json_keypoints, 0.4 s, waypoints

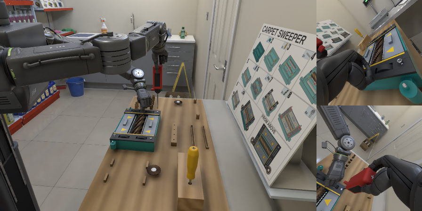R 551 207 283, 2 0 -100, 33 94 1, 35, tips 9 14 104, 19 62 106, 3 63 105, -9 36 47, -18 35 43. L 483 226 59, 5 -33 -94, -16 93 -34, 0, tips 14 -35 89, 16 -44 91, 6 -36 59, -9 -34 52, -18 -33 47. Base. Camera 396 -694 548, 16 88 -44, 99 -17 1
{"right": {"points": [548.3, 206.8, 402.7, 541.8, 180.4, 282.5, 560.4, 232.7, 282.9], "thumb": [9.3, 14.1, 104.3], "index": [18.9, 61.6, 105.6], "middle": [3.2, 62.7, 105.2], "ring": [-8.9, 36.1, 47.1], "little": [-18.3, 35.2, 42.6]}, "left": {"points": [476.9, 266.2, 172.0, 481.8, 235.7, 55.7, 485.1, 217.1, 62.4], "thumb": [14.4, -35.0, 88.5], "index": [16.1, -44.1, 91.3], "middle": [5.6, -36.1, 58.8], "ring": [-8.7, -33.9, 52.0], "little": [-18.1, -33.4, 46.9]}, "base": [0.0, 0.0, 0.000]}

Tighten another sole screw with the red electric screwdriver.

{"right": {"points": [482.5, 178.5, 449.6, 478.2, 159.3, 329.5, 491.9, 197.1, 329.7], "thumb": [14.4, 57.2, 86.5], "index": [17.9, 39.6, 98.5], "middle": [4.2, 39.7, 95.3], "ring": [-8.7, 36.0, 46.9], "little": [-18.0, 35.2, 42.5]}, "left": {"points": [474.9, 265.9, 168.7, 480.8, 235.4, 52.3, 484.4, 215.7, 59.6], "thumb": [14.2, -34.9, 90.0], "index": [16.7, -42.0, 90.5], "ring": [-8.9, -34.0, 51.8], "little": [-17.6, -33.7, 47.7]}, "base": [-0.1, -0.2, 0.001]}
